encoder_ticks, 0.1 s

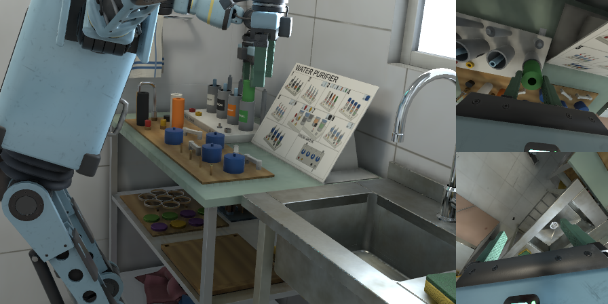R joints 9 110 27 126 -64 91 -112, 334 -371 352, -1 0 -100, 42 91 0, 110. L joints 118 55 -109 76 -82 81 31, 550 439 191, 0 -1 -100, 21 -98 1, 39. Torso joints 463. Base. Camera -30 -1491 543, 25 93 -28, 97 -24 6
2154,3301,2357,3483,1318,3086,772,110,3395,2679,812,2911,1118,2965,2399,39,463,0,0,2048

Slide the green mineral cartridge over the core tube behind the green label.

2155,3301,2357,3483,1317,3086,772,110,3355,2675,810,2905,1107,2925,2399,29,463,0,0,2048
